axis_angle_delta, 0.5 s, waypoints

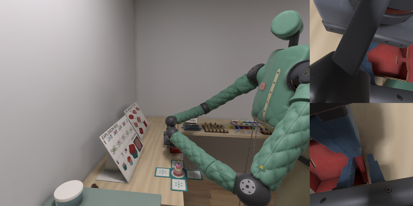R 701 -175 873, 0 0 -100, 100 5 0, 26. L 696 -132 903, 4 -67 -74, -100 -5 -1, 0. Base. Camera 697 942 1457, 11 -97 -20, -99 -12 0

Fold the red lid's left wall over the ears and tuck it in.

right position: 0.0 -0.2 1.6; gripper: 4.2
left position: 0.0 -0.1 0.6; rotation: 0.93 0.31 0.19 0.7; gripper: 0.0
base: 0.0 0.0 0.0
